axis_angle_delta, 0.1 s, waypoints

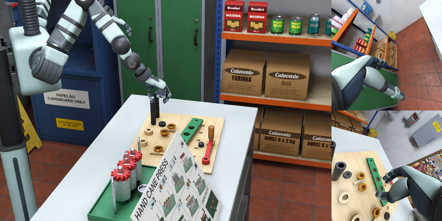R 465 -328 177, 0 0 -100, 96 -27 0, 34, tips 13 16 104, 19 63 105, 5 63 105, -8 34 56. L 489 277 246, 0 0 -100, -100 0 0, 81, tips 13 10 103, 18 -89 104, 3 -89 105, -11 -90 102. Base. Camera -88 -1901 1013, 31 83 -47, 93 -36 -3

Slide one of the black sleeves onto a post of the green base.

right position: 3.4 9.5 -0.8; rotation: 0.02 -0.02 1.00 6.9; gripper: 3.4; thumb: 0.0 0.0 0.0; index: 0.0 -0.1 0.0; middle: 0.0 0.0 0.0; ring: 0.0 0.0 0.0
left position: 0.0 0.0 0.0; rotation: 0.30 -0.95 -0.12 0.1
base: 0.0 0.0 0.0
